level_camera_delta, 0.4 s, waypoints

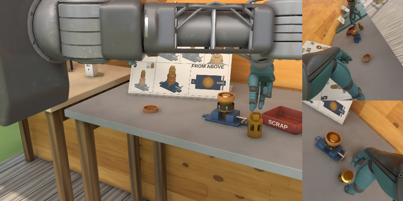R 293 384 973, -12 97 -22, 47 25 85, 60, tips 15 9 124, 24 84 125, 7 84 125, -10 40 66. L -146 313 1306, 1 100 0, -96 1 29, 96, tips 15 12 123, 21 -106 124, 4 -106 125, -13 -107 122. Base. Camera 483, -1 34 94, 100 4 0

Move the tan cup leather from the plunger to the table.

R468467570515500492506t500497500i500504500m500504500 L500500500500500500500 B499500500
